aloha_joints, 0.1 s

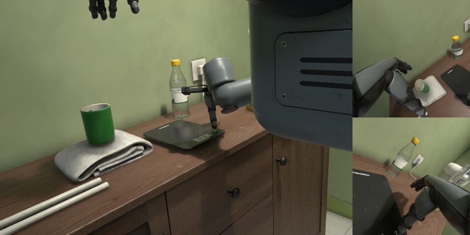R joints 23 53 -50 104 -4 -86 100, 596 -326 61, 23 -23 -94, 66 -67 33, 96, tips 17 -13 122, 29 106 123, 6 107 125, -18 107 121. L joints 100 38 -64 76 -110 87 -122, 604 -52 384, 0 0 -100, -100 0 0, 96, tips 17 13 122, 29 -106 123, 6 -107 125, -18 -107 121. Torso joints 664. Camera -27 343 342, 73 -61 -30, -66 -74 -11
[1.740, 0.662, -1.111, 1.334, -1.928, 1.521, -2.122, 1.00, 0.017, 0.013, 0.122, 0.029, -0.106, 0.123, 0.006, -0.107, 0.125, -0.018, -0.107, 0.121, 0.407, 0.924, -0.867, 1.811, -0.075, -1.494, 1.753, 1.00, 0.017, -0.013, 0.122, 0.029, 0.106, 0.123, 0.006, 0.107, 0.125, -0.018, 0.107, 0.121, 0.664]

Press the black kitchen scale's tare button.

[1.740, 0.662, -1.111, 1.334, -1.928, 1.521, -2.122, 1.00, 0.017, 0.013, 0.122, 0.029, -0.106, 0.123, 0.006, -0.107, 0.125, -0.018, -0.107, 0.121, 0.405, 0.919, -0.871, 1.801, -0.082, -1.486, 1.758, 1.00, 0.017, -0.012, 0.123, 0.029, 0.106, 0.124, 0.006, 0.107, 0.125, -0.018, 0.107, 0.121, 0.664]
